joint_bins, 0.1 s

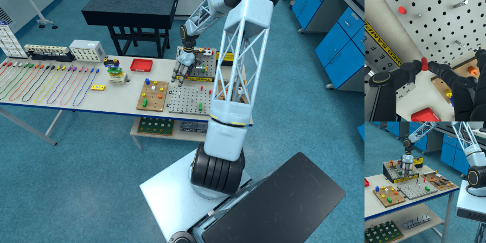R joints 49 44 29 97 -25 47 -115, 671 -318 138, -1 5 -100, -28 96 5, 7, tips 0 -17 175, 30 100 174, 0 13 177, -30 99 174. Torso joints 624. Camera -2 165 875, 44 -29 -85, -55 -83 0

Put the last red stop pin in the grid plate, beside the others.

137 128 129 130 127 127 118 0 128 128 128 128 126 128 128 128 128 128 126 129 128
